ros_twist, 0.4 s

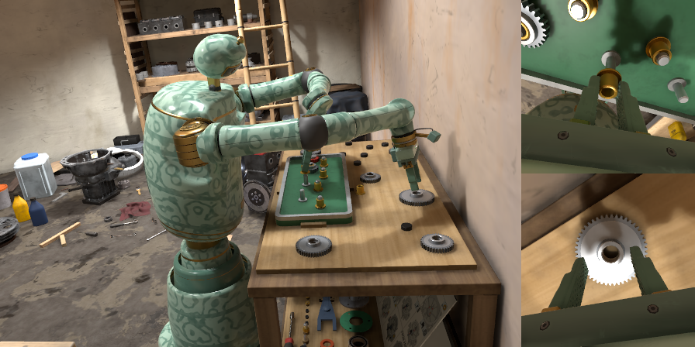R 703 -106 68, 22 -7 -97, -29 -96 0, 51. L 381 -3 100, -25 -2 -97, 11 -99 0, 21. Base. Camera 470 -1356 617, -16 92 -36, 99 13 -11

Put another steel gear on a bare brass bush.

right_twist: {linear: {x: -0.002, y: -0.005, z: -0.044}, angular: {x: 0.00, y: 0.00, z: 0.00}}
right_gripper: {position: 0.051}
left_twist: {linear: {x: 0.001, y: -0.003, z: -0.042}, angular: {x: 0.00, y: 0.00, z: 0.00}}
left_gripper: {position: 0.000}
cmd_vel: {linear: {x: 0.000, y: 0.000}, angular: {z: 0.000}}
